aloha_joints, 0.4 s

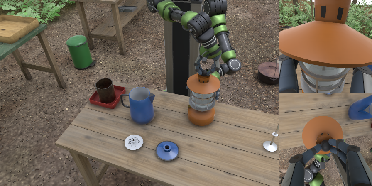R joints -45 36 63 21 -74 139, 501 243 305, -2 -14 -99, -9 -99 14, 17, tips 0 -17 144, 12 16 146, -12 18 146. L joints 32 -7 62 90 -83 -32, 498 241 184, 97 -21 -9, -21 -98 0, 126, tips 0 75 145, 12 -74 146, -12 -74 147. Torso joints 826. Base. Camera 1415 343 1002, -67 -33 -66, -35 93 -11
[0.562, -0.116, 1.076, 1.571, -1.455, -0.553, 1.00, 0.000, 0.075, 0.145, 0.012, -0.074, 0.146, -0.012, -0.074, 0.147, -0.794, 0.621, 1.095, 0.359, -1.286, 2.434, 0.14, 0.000, -0.017, 0.144, 0.012, 0.016, 0.146, -0.012, 0.018, 0.146, 0.826, 0.000, 0.000, 0.000]

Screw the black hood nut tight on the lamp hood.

[0.563, -0.117, 1.077, 1.571, -1.455, -0.553, 1.00, 0.000, 0.075, 0.145, 0.012, -0.074, 0.146, -0.012, -0.074, 0.146, -0.819, 0.586, 1.154, 0.132, -1.183, 2.901, 0.02, 0.000, 0.006, 0.133, 0.012, -0.003, 0.138, -0.012, -0.003, 0.137, 0.826, 0.000, 0.000, 0.000]
